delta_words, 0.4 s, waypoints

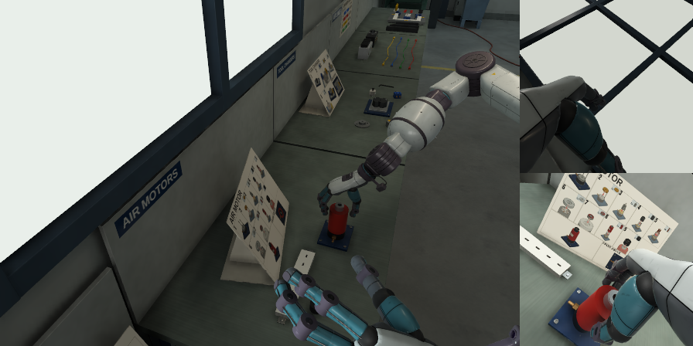R 261 875 1002, 0 100 2, -97 0 25, 74, tips 21 11 153, 34 105 155, 9 105 155. L 85 401 330, -51 -17 84, 75 39 53, 119, tips 21 14 152, 30 -130 154, 6 -130 154. Base. Camera 1003, -1 58 82, 100 2 0

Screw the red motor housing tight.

R away 1 tipnear 1 ccw 18 tipleft 1 close 19t500508500i500490500m500492500 L left 1 down 1 tipaway 0 B500500500
